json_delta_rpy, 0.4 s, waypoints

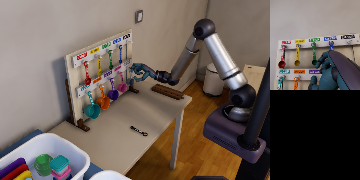R 620 165 273, 49 80 -35, 67 -9 73, 12, tips 17 28 106, 17 66 108, 6 44 74, -10 40 66, -22 39 59. Base. Camera -231 987 904, 60 -60 -52, -70 -71 1

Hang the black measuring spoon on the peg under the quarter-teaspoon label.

{"arm": {"position": {"x": -50.1, "y": 34.1, "z": -64.6}, "rotation": {"roll": -22.2, "pitch": 1.1, "yaw": 20.9}, "grip": 0.13, "thumb": {"thumb_x": 0.0, "thumb_y": -0.2, "thumb_z": 0.0}, "index": {"index_x": 0.2, "index_y": 0.8, "index_z": -0.1}, "middle": {"middle_x": 0.0, "middle_y": 0.5, "middle_z": 0.2}, "ring": {"ring_x": 0.5, "ring_y": 0.1, "ring_z": -0.1}, "little": {"little_x": 0.2, "little_y": 0.0, "little_z": 0.0}}, "base": {"forward": 0.1, "left": 0.0, "turn_left": 0.0}}
